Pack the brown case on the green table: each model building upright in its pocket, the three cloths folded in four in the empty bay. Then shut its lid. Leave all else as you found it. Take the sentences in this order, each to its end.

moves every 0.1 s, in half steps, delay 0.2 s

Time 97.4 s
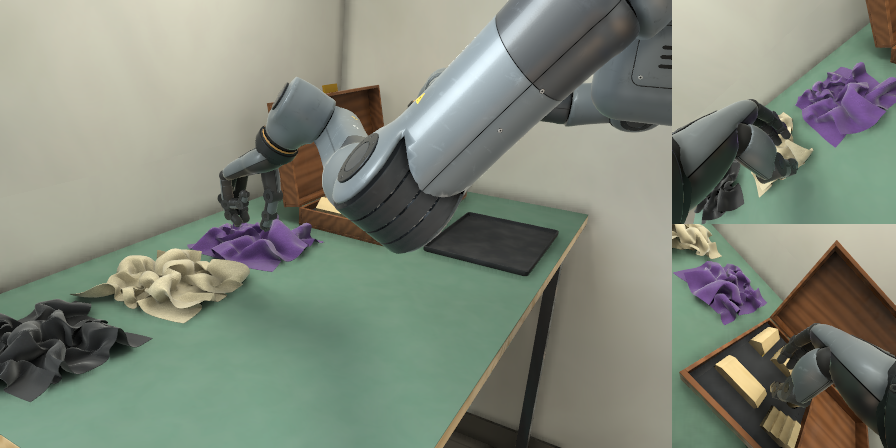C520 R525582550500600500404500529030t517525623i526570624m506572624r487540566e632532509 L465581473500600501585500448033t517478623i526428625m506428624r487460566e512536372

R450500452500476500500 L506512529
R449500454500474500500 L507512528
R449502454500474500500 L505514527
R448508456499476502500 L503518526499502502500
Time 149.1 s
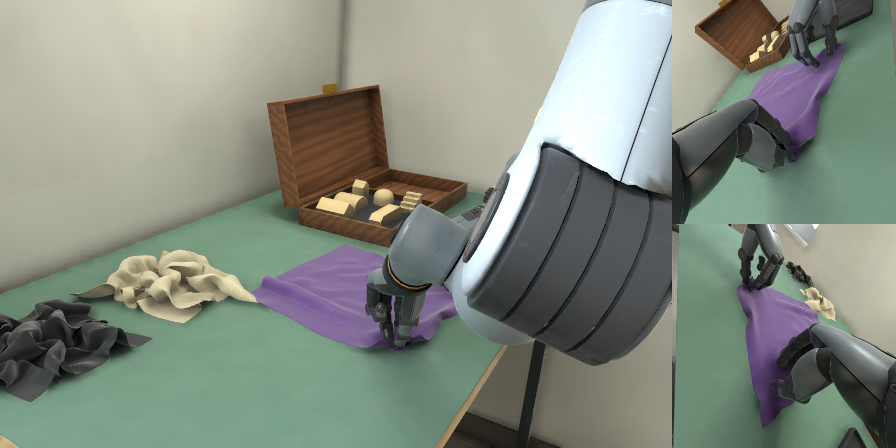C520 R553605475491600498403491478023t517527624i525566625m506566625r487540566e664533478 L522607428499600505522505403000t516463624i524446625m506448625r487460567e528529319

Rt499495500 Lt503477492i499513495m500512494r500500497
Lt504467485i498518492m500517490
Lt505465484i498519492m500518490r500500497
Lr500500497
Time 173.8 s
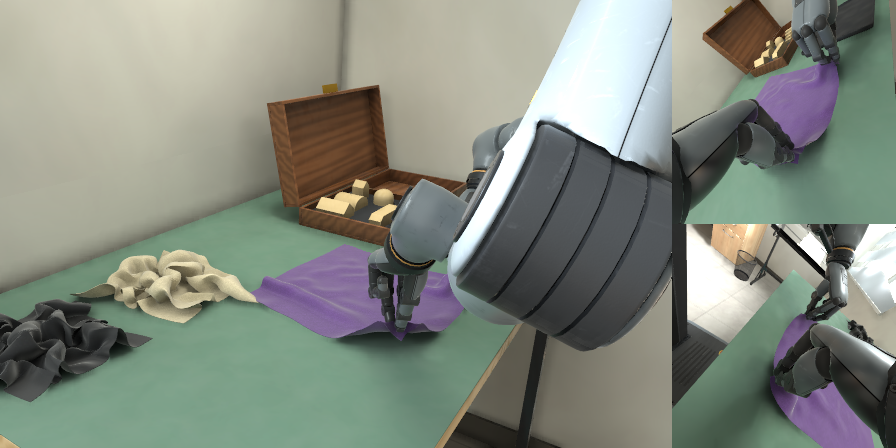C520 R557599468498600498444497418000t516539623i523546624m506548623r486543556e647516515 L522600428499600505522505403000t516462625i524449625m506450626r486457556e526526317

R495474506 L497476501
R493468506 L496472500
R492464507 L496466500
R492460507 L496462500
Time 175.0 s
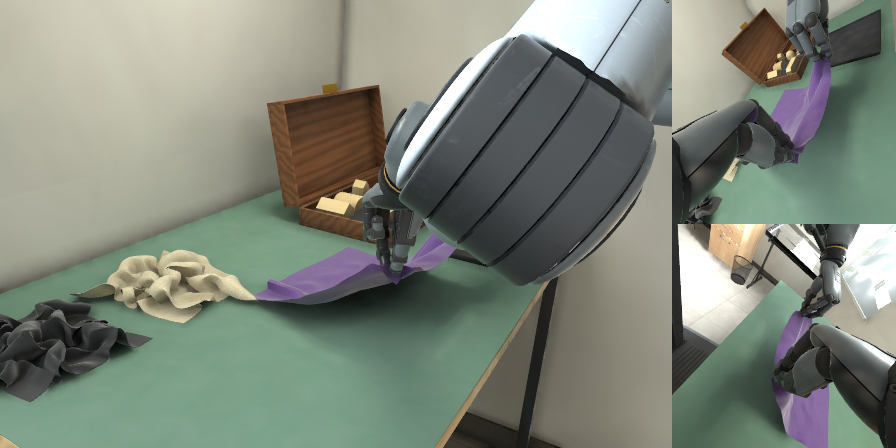C520 R552575473498600498444498417000t516539623i523546624m506548623r486543556e645503522 L519577429499600505522506403000t516462625i524449625m506450626r486457556e518515315

R474460519500504500500 L476466513
R469462519500504500500 L474468517
R469466519500506500500 L473468516497500501500
R467466518500506500500 L471468515
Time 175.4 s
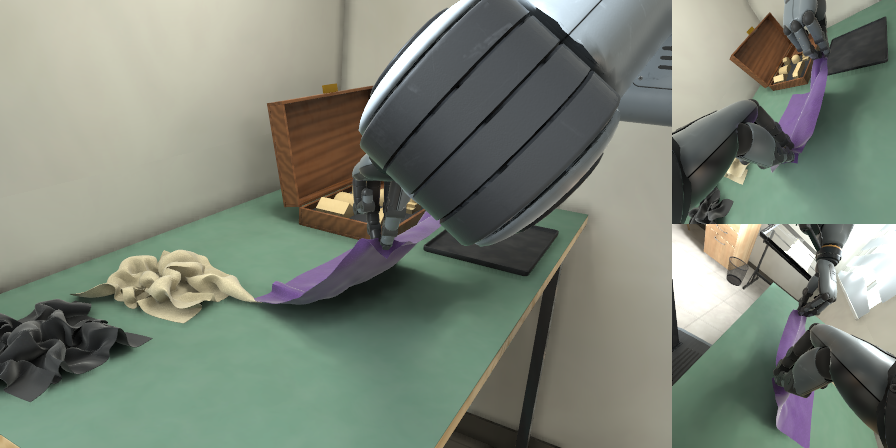C520 R547565476498600498442497418000t516539623i523546624m506548623r486543556e643499525 L515569431499600506522506403000t516462625i524449625m506450626r486457556e514511316

R467464518500506500500 L471468515
R466464520499506502500 L471468515e474476512
R468464520500506500500 L471468515
R469464519500506500500 L472468518
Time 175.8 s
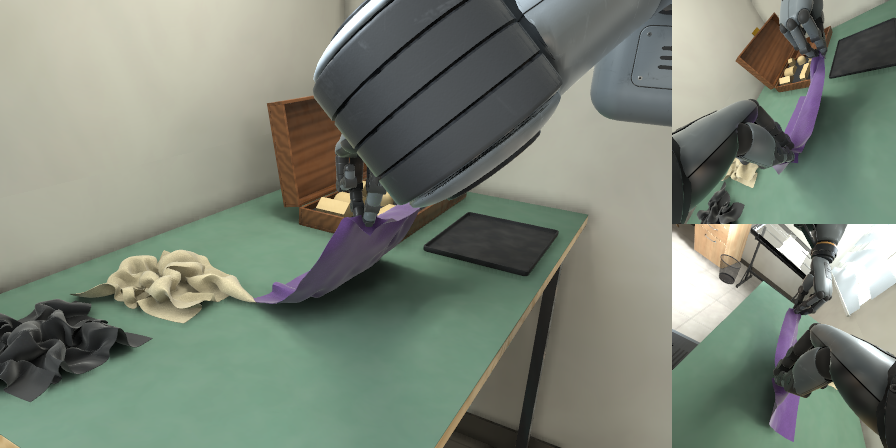C520 R540558480499600498439497421000t516539623i523546624m506548623r486543556e639499526 L508562435499600504522505403000t516462625i524449625m506450626r486457556e508508319

R469464519 L472468518
R469466519500504500500 L471468515
R468466520500506500500 L471468515
R468464520500506500500 L471468515
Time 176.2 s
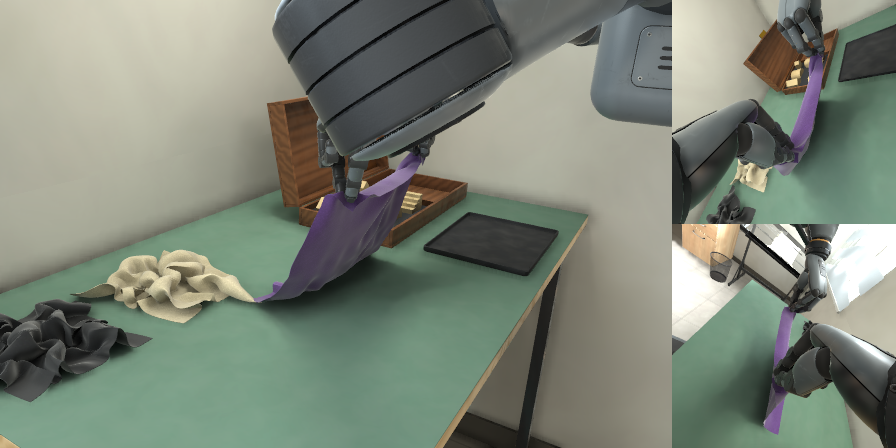C520 R534550484498600498436497423000t516539623i523547624m506548623r486543556e634499528 L502555438499600505522505403000t516462625i524449625m506450626r486457556e503503322

R469464519500506500500 L471468515
R467464518500506500500 L471468515
R468464520500506500500 L472468518
R469464519501506503500 L472468518
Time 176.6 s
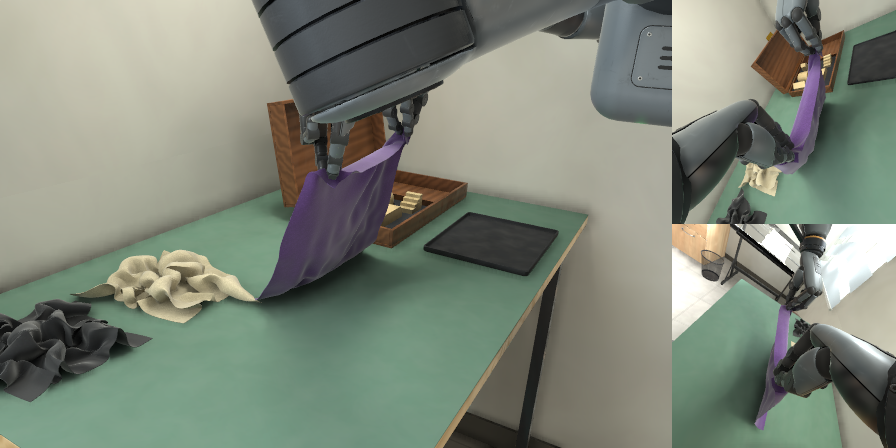C520 R527543489499600498433497426000t516539623i523547624m506548623r486543556e629499529 L496548442499600505523505403000t516462625i524449625m506450626r486457556e500500326

R472468518501506503500 L473470514
R474470519500504500500 L476472513
R475472515500504500500 L479476512
R479476512500504500500 L480478510
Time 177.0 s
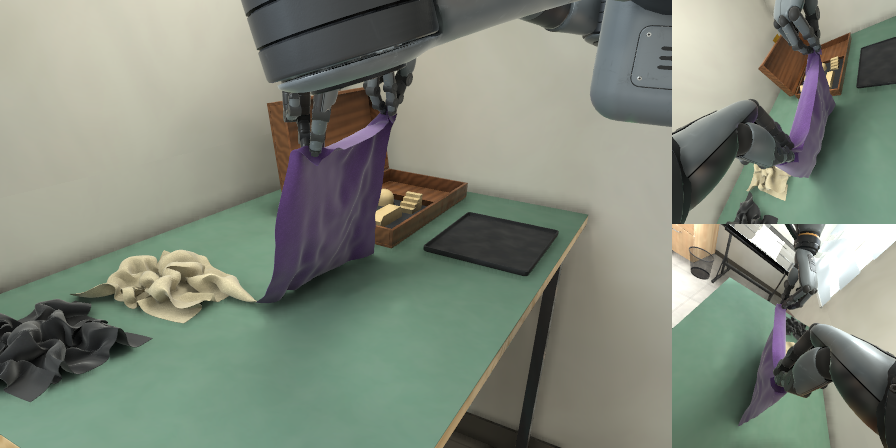C520 R520535493498600498429497429000t516539623i523547624m506548623r486543556e623498530 L489541445499600505523505403000t516462625i524449625m506450626r486457556e496497329

R481480511500504500500 L482482509
R485482508 L488484507
R490486506 L490488506
R493492506500502500500 L492490503
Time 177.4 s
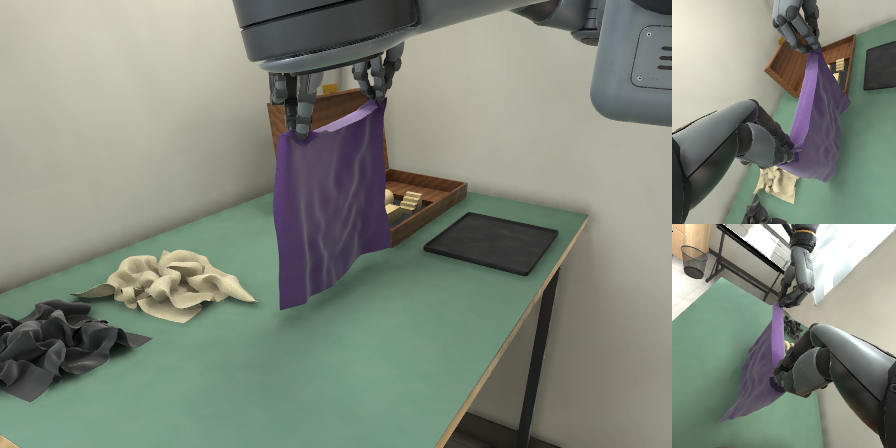C520 R515530496498600498428497431000t516539623i523547624m506548623r486543556e618497531 L485536448499600505523505403000t516462625i524449625m506450626r486457556e494496332

R496494503
L498498499
R500500500 L500500500
hold
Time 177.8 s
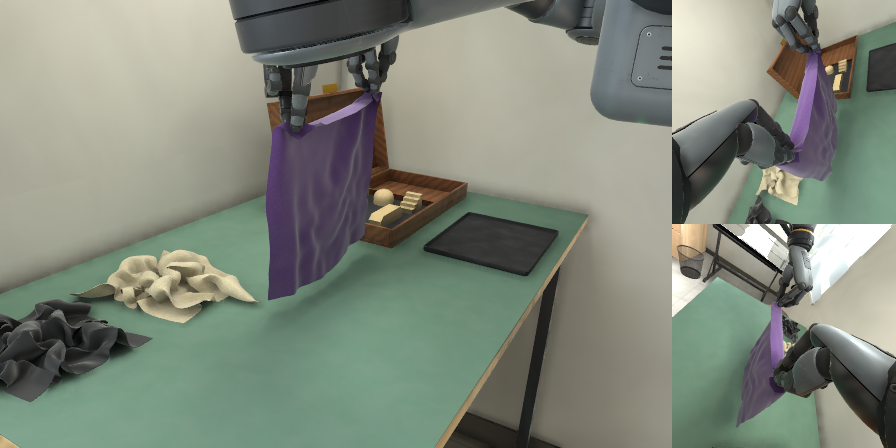C520 R513528497498600498427497432000t516539623i523547624m506548623r486543556e617497531 L483534449499600505523505403000t516462625i524449625m506450626r486457556e494495333

R500500500
hold
hold
hold
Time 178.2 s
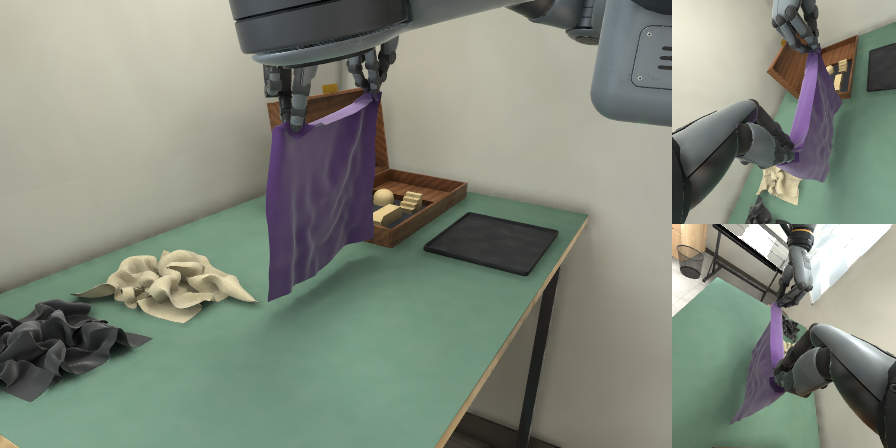C520 R513528497498600498427497432000t516539623i523547624m506548623r486543556e617497531 L483534449499600505523505403000t516462625i524449625m506450626r486457556e494495333

hold
hold
hold
hold
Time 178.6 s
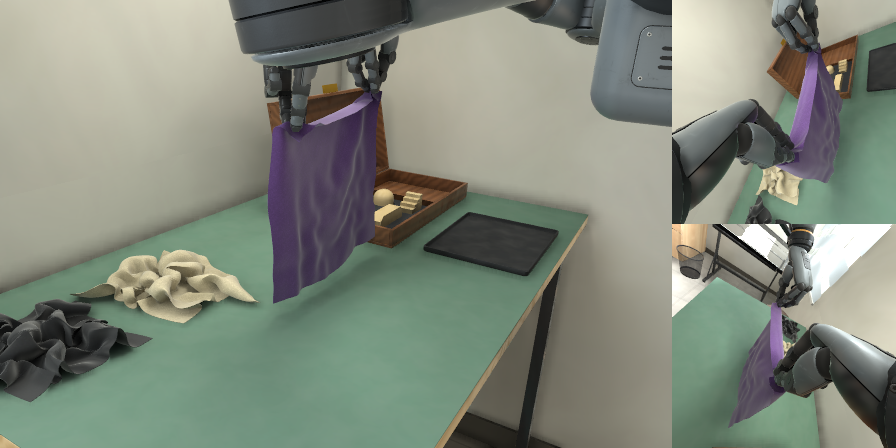C520 R513528497498600498427497432000t516539623i523547624m506548623r486543556e617497531 L483534449499600505523505403000t516462625i524449625m506450626r486457556e494495333

hold
hold
hold
hold
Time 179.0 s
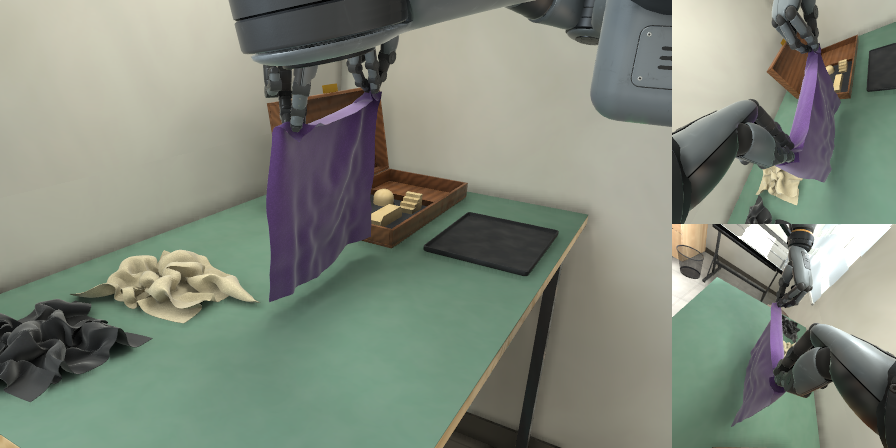C520 R513528497498600498427497432000t516539623i523547624m506548623r486543556e617497531 L483534449499600505523505403000t516462625i524449625m506450626r486457556e494495333

hold
hold
hold
hold
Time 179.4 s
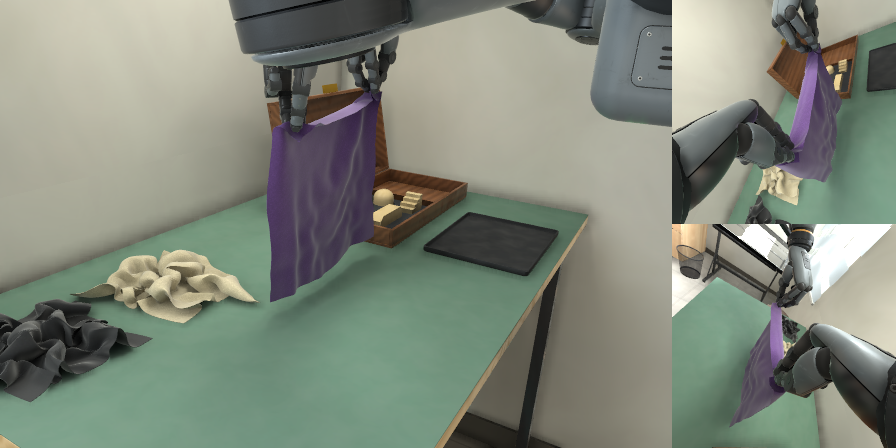C520 R513528497498600498427497432000t516539623i523547624m506548623r486543556e617497531 L483534449499600505523505403000t516462625i524449625m506450626r486457556e494495333

hold
hold
hold
hold
hold
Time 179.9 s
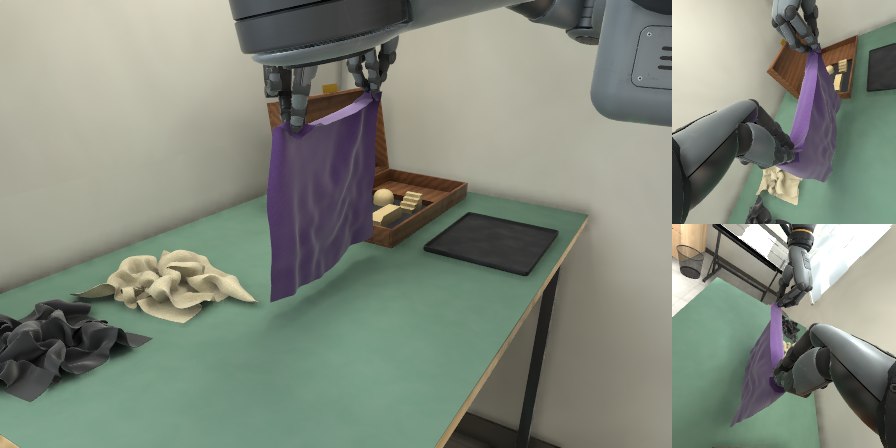C520 R513528497498600498427497432000t516539623i523547624m506548623r486543556e617497531 L483534449499600505523505403000t516462625i524449625m506450626r486457556e494495333

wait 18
R500504500 L499504502
R499510502 L497508501
R499518502 L497514501
R497522501 L497518501
R497526501 L504520497
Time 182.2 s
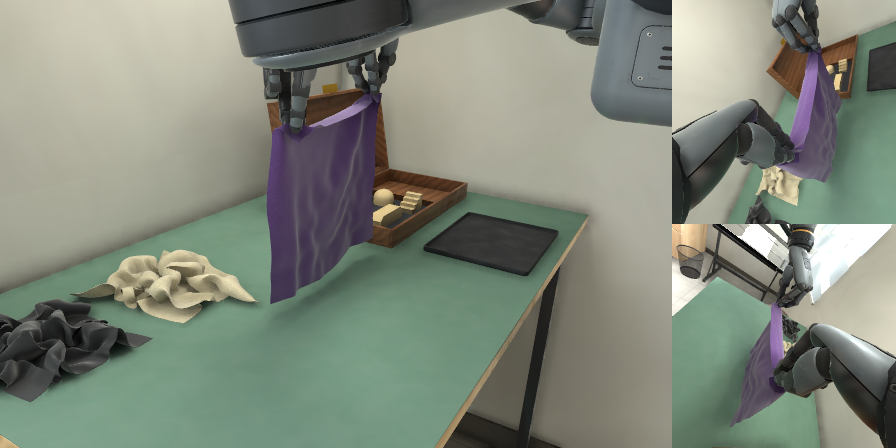C520 R513529497498600498427497432000t516539623i523547624m506548623r486543556e617497531 L483535449499600505523505403000t516462625i524449625m506450626r486457556e494495333

R499530502 L511520494
R505532498 L520522490
R512534493 L525524485
R520532485 L526526483
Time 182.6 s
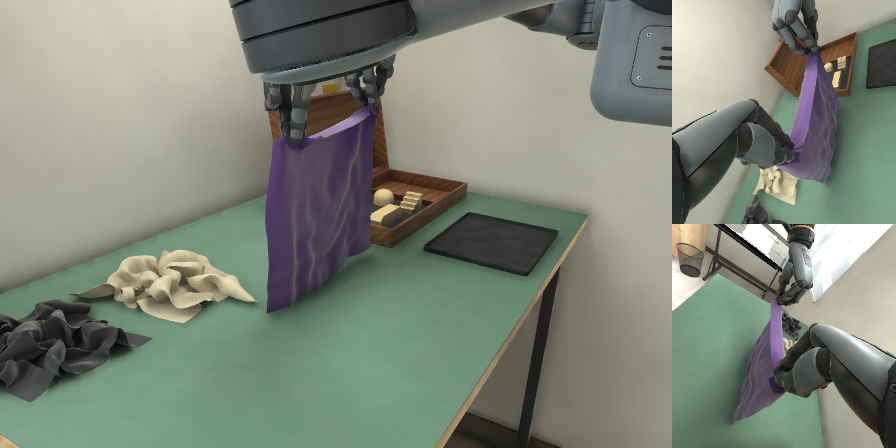C520 R513534497498600497427497432000t516539623i523547624m506548623r486543556e617500530 L484539449499600505523505403000t516462625i524449625m506450626r486457556e495497332

R526530483 L526526483
R528528482 L526526481
R528528482 L526526481
R528530482 L526526483
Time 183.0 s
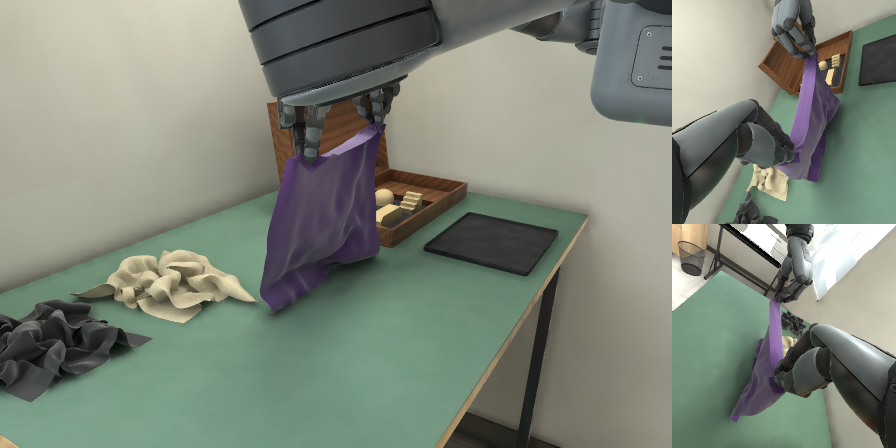C520 R516541495498600497427497432000t516539623i523547624m506548623r486543556e621502529 L489545445499600505523505403000t516462625i524449625m506450626r486457556e497500329

R530530483 L527528484
R530530483 L527528484
R528530482 L527526484
R529530481 L526526483
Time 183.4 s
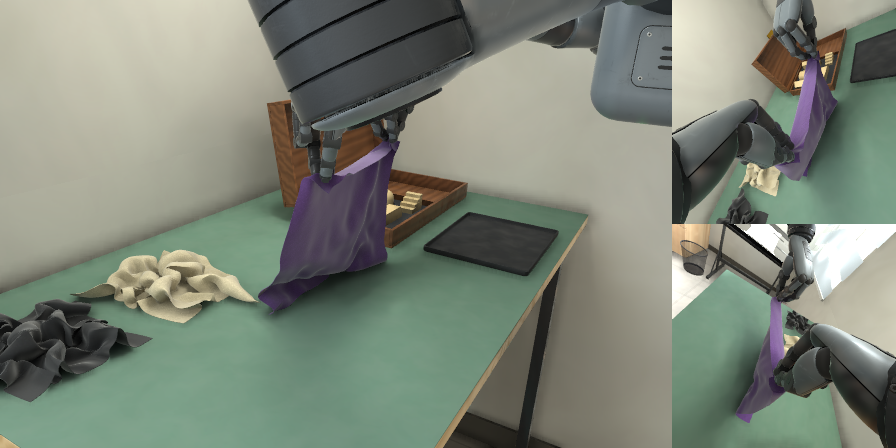C520 R523548491498600497427497432000t516539623i523547624m506548623r486543556e627502528 L495551441499600505523505403000t516462625i524449625m506450626r486457556e501502325

R528530482 L526526483
R528528482501500498500 L526526483e514506484
R528528482 L526526483e515506487
R528530482 L525526485e518512486
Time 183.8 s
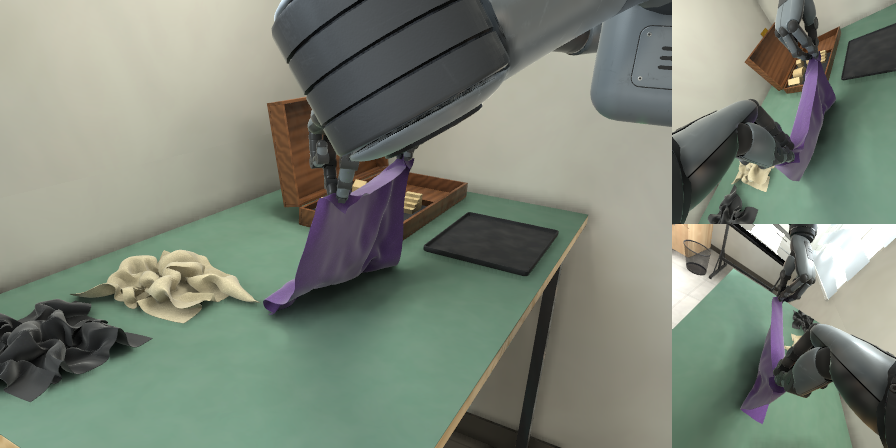C520 R529554487498600497427497432000t516539623i523547624m506548623r486543556e633503527 L501557438499600505523505403000t516462625i524449625m506450626r486457556e504504322

R530530483 L526526483e519512487
R530530483 L526526483e518510486
R529528481 L526526483
R529530481 L527528484
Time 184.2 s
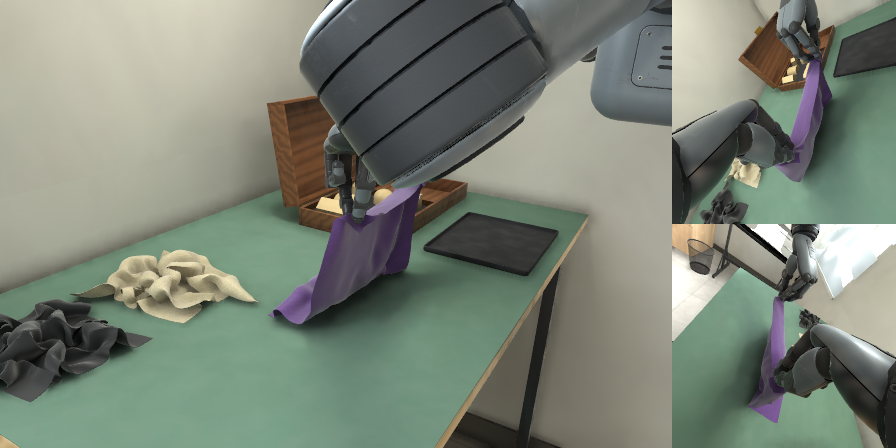C520 R535561483498600498427497432000t516539623i523547624m506548623r486543556e638503525 L506563434499600505522505403000t516462625i524449625m506450626r486457556e508506319

R528530482500498500500 L526526483
R528528482 L525526485
R527528484 L525526485
R525526485 L522524486
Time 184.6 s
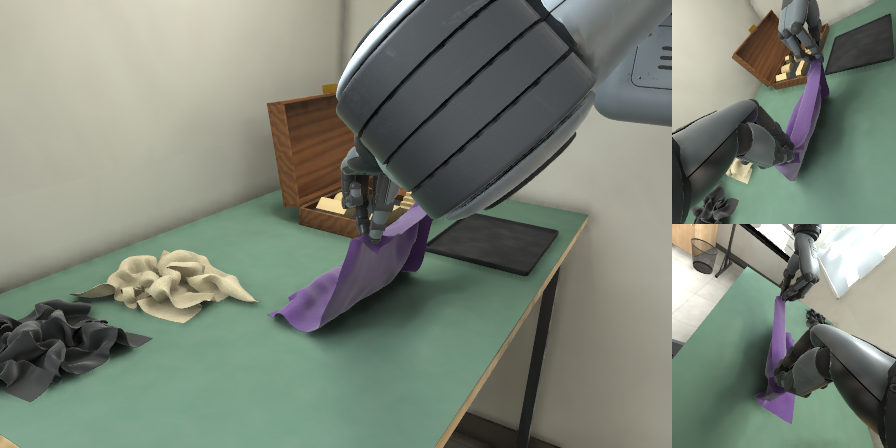C520 R541567479498600498427497432000t516539623i523547624m506548623r486543556e642503524 L512569431499600504522505403000t516462625i524449625m506450626r486457556e512509316

R522522486 L519520487
R519518487 L516518490
R516516490 L513514491
R512512493 L510510494
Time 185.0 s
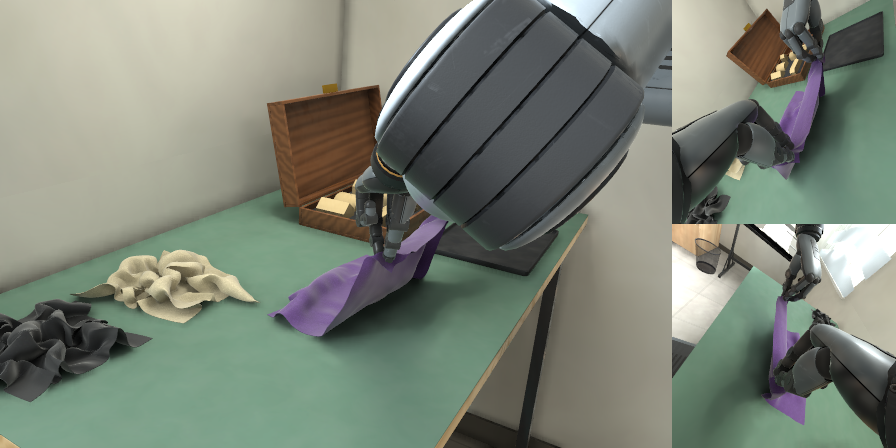C520 R546573476498600498427497432000t516539623i523547624m506548623r486543556e646504522 L517574428499600504522505403000t516462625i524449625m506450626r486457556e517511314

R509508495 L509508495
hold
hold
R500502500
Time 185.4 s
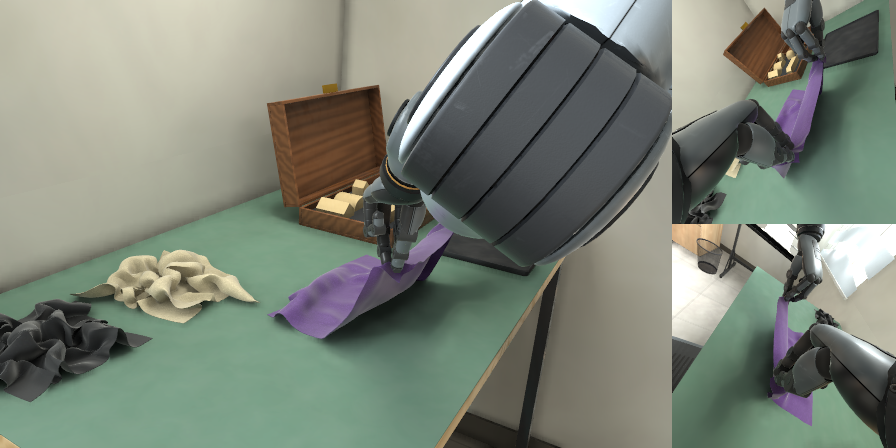C520 R549575474498600498427497432000t516539623i523547624m506548623r486543556e648504520 L519576426499600504522505403000t516462625i524449625m506450626r486457556e519512312

hold
R500500500
hold
hold
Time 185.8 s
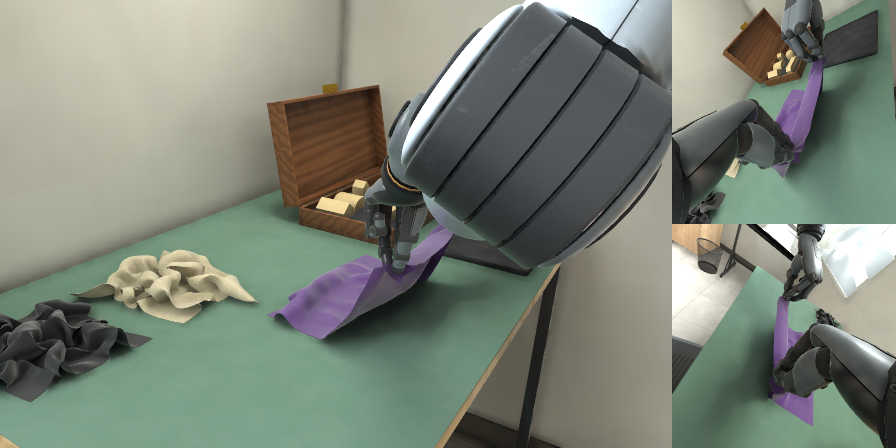C520 R549576474498600498427497432000t516539623i523547624m506548623r486543556e648505520 L519576426499600504522504403000t516462625i524449625m506450626r486457556e519513312

R494502504 L494502504
R485504508 L485504508
R475506515 L475506515
R468506520 L466506520502500501500
R464508525 L460508523
R459510527 L457512526
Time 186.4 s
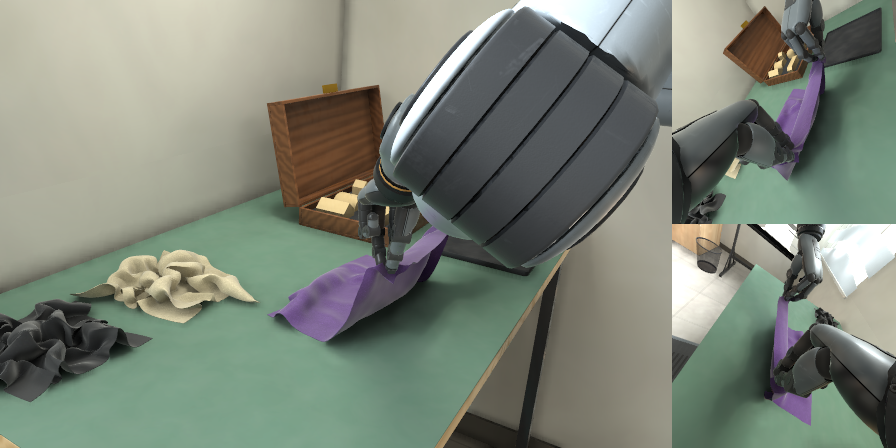C520 R546576476498600498427497432000t516539623i523547624m506548623r486543556e646506521 L516577428499600504522505403000t516462625i524449625m506450626r486457556e517513314

R456514528 L456514528
R459516527 L457516526
R461520526 L459520527
R461524526 L459524525
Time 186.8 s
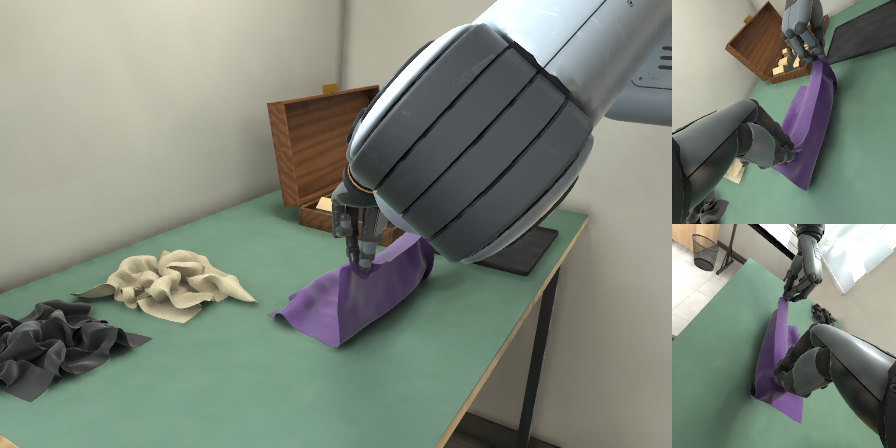C520 R538579482498600498427497432000t516539623i523547624m506548623r486543556e639511522 L507580433499600505522505403000t516462625i524449625m506450626r486457556e513515319

R461524526502502501500 L460526523
R462524524 L460526523
R463528522 L460528523
R465532523 L463530522
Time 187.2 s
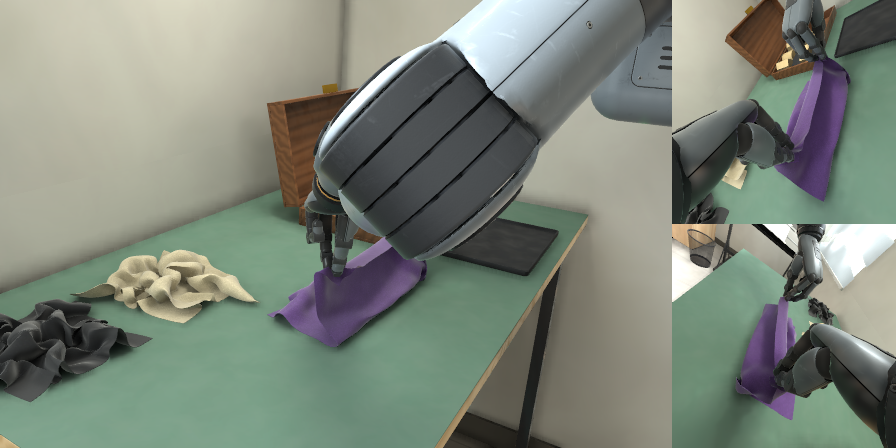C520 R529584487499600498427497432000t516539623i523547624m506548623r486543556e631515522 L498585439499600505522505403000t516462625i524449625m506450626r486457556e509518326

R468534520 L466536520
R472536518 L472538518
R474534517 L475536515
R480530515 L479532512
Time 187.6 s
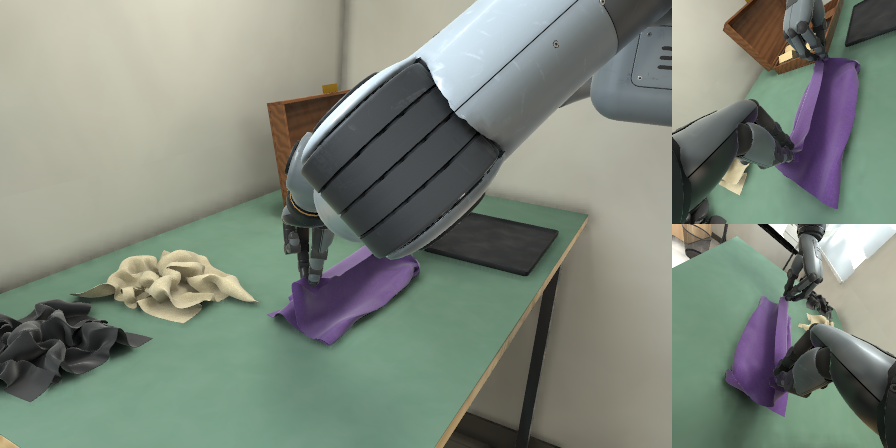C520 R521591492499600498427497432000t516539623i523547624m506548623r486543556e623520520 L490592444499600505522505403000t516462625i524449625m506450626r486457556e507521333

R484524510 L483526508
R490516506 L490516506
R495508502 L494508504
hold
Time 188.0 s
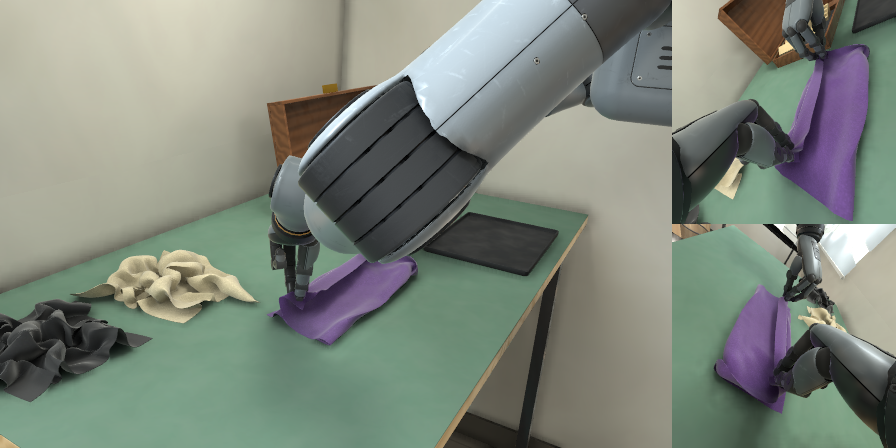C520 R516598495499600498427497432000t516539623i523547624m506548623r486543556e618523519 L485599447499600505522505403000t516462625i524449625m506450626r486457556e506524337

hold
hold
hold
hold
hold
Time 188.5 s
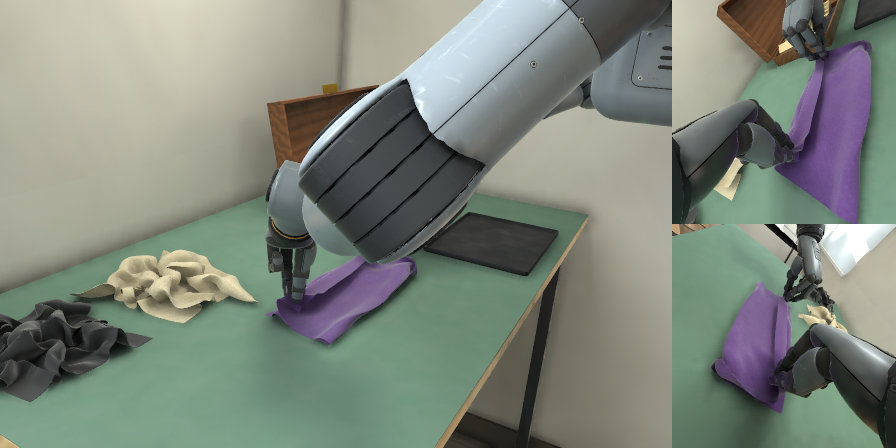C520 R516599495498600498427497432000t516539623i523547624m506548623r486543556e617524518 L484600447498600505523506403000t516462625i524449625m506450626r486457556e506524338

hold
hold
hold
hold
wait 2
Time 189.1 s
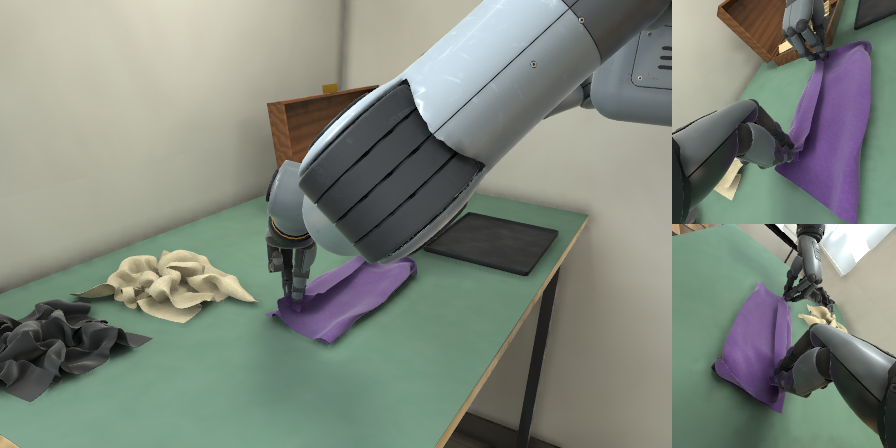C520 R516599495498600498427497432000t516539623i523547624m506548623r486543556e617524518 L484600447498600505523506403000t516462625i524449625m506450626r486457556e506524338

hold
hold
hold
hold
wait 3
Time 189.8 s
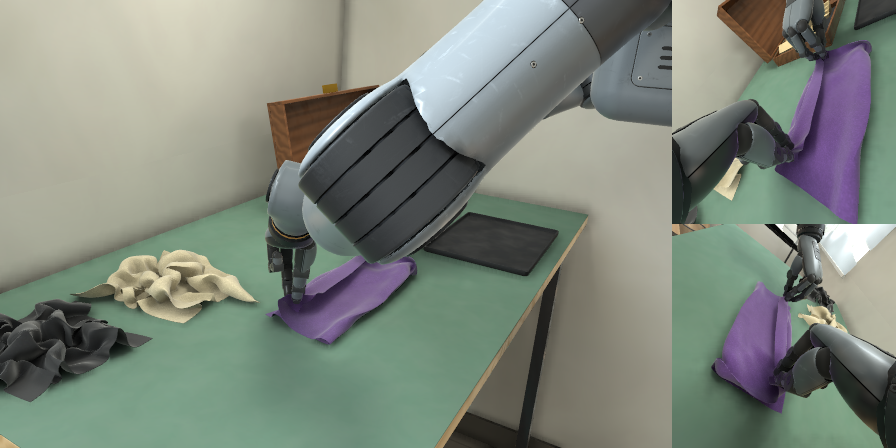C520 R516599495498600498427497432000t516539623i523547624m506548623r486543556e617524518 L484600447498600505523506403000t516462625i524449625m506450626r486457556e506524338

R505496498 L504496497e495492497
R509490495 L510490494
R511486494 L511486490
R514488493 L514488489
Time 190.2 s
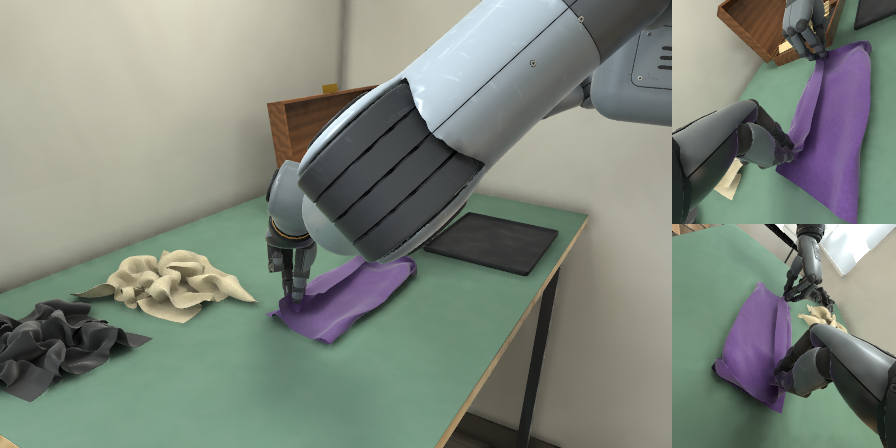C520 R516599495498600498427497432000t516539623i523547624m506548623r486543556e618524518 L485600447499600505523505403000t516462625i524449625m506450626r486457556e506524338

R516494490 L514494489
R515500492 L514500489
R512504493 L513506491
R511508494 L510506494
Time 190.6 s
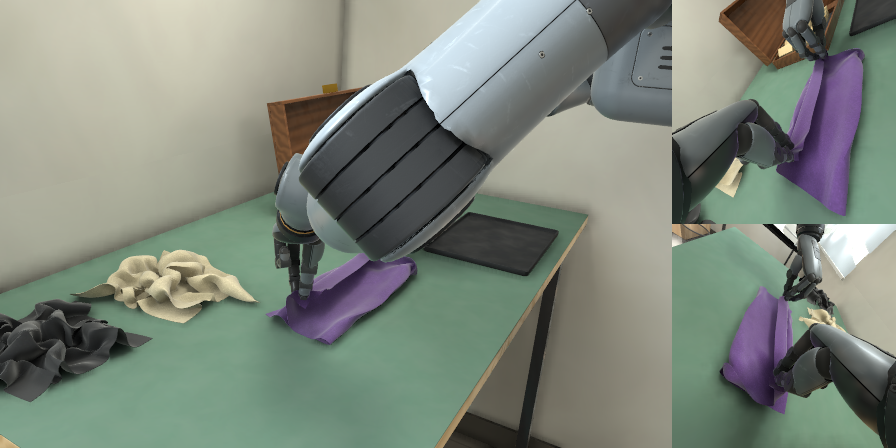C520 R519596493498600498427497432000t516539623i523547624m506548623r486543556e621522519 L488597445498600505523506403000t516462625i524449625m506450626r486457556e507523335

L506504496
R503502499
hold
hold
